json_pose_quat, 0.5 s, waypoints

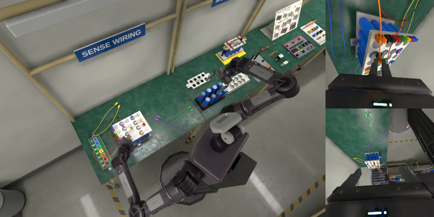R 268 -419 446, 23 63 -74, -94 34 0, 110. L 527 174 193, 39 -56 -73, 87 -5 49, 11. Base. Camera 166 386 1560, 21 -37 -91, -79 -61 7
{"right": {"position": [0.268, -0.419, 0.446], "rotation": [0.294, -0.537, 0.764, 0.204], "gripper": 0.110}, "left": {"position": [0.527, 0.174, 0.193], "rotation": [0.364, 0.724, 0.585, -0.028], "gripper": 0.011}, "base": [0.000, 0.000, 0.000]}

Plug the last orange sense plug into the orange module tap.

{"right": {"position": [0.267, -0.419, 0.446]}, "left": {"position": [0.498, 0.148, 0.203], "rotation": [0.335, 0.854, 0.364, 0.162], "gripper": 0.000}}
